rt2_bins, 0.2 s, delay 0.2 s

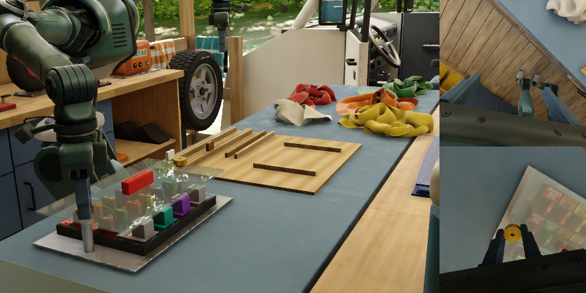R 203 -765 88, 0 0 -100, -22 98 0, 28. L 411 326 233, 0 0 -100, 0 -100 0, 110. Base. Camera 467 -1590 435, -4 96 -29, 100 3 -3

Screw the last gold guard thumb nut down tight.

0 128 128 128 130 128 66 203 128 128 128 128 128 128 0 128 128 128
